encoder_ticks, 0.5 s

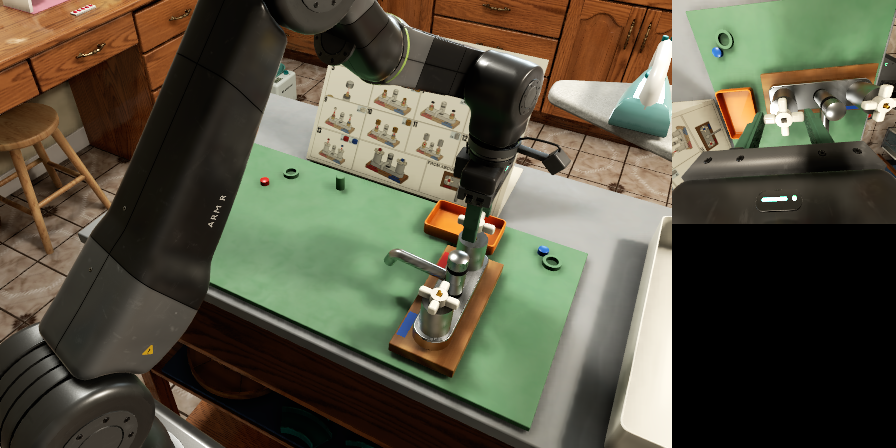R joints 11 49 68 0 63 75, 628 -178 141, 0 0 -100, -100 -7 0, 57. Torso joints 491. Base. Camera -39 -360 715, 63 41 -66, 55 -84 0
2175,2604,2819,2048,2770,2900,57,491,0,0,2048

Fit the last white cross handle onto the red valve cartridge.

2174,2607,2827,2045,2754,2903,47,491,0,0,2048
